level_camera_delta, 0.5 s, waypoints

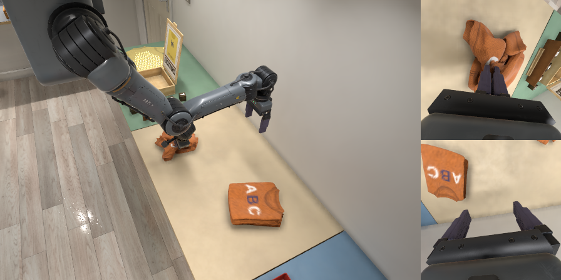R 219 764 868, 0 100 0, -44 0 90, 94. L -113 999 958, -22 87 45, -39 -50 77, 8. Base. Camera 1861, 3 71 70, 100 -5 0

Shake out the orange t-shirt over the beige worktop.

L500500500500500500495 B500500500
